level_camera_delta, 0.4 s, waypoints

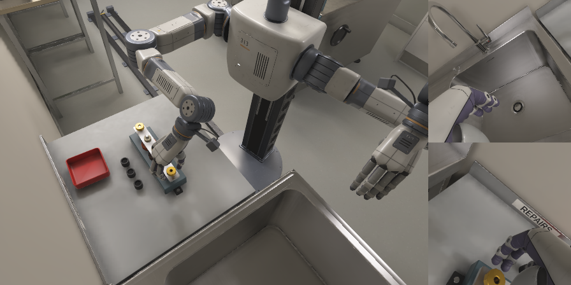R -92 734 419, 0 100 0, -82 0 -57, 39, tips 15 20 125, 24 74 126, 6 74 125, -10 40 66, -21 39 59. L 394 562 330, 0 100 0, 67 0 74, 96, tips 15 12 123, 21 -106 124, 4 -106 125, -13 -107 122, -28 -104 102. Base. Camera 1673, 4 81 58, 100 -5 0

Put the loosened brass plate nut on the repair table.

R500500500500500500484t499508500i500490500m500491501r500500500l500500500 L500500500 B500500500
